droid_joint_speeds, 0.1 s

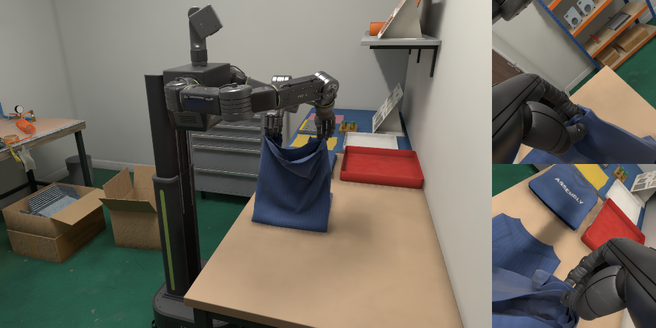R joints 95 36 -89 84 111 -75 -44, 541 -107 1113, 0 -18 -98, -1 98 -18, 1, tips 13 35 103, 18 49 105, 3 49 105, -11 42 102, -24 44 92. L joints 67 19 -64 118 77 -68 2, 365 -106 1114, 0 -17 -98, -1 98 -17, 0, tips 14 -39 102, 18 -50 105, 3 -46 104, -11 -43 102, -24 -45 92. Torso joints 799. Base. Camera 688 -1311 1496, -30 88 -37, 95 32 -2

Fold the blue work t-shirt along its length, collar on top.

[0.04, 0.17, -0.04, 0.10, 0.05, -0.01, -0.07, 1.00, 0.000, 0.000, 0.000, 0.000, 0.000, 0.000, 0.000, 0.000, 0.000, 0.000, 0.000, 0.000, 0.000, 0.000, 0.000, 0.04, -0.19, -0.06, -0.10, -0.10, 0.00, 0.09, 1.00, 0.000, 0.000, 0.000, 0.000, 0.000, 0.000, 0.000, 0.000, 0.000, 0.000, 0.000, 0.000, 0.000, 0.000, 0.000, -0.003, 0.000, 0.053, 0.01]
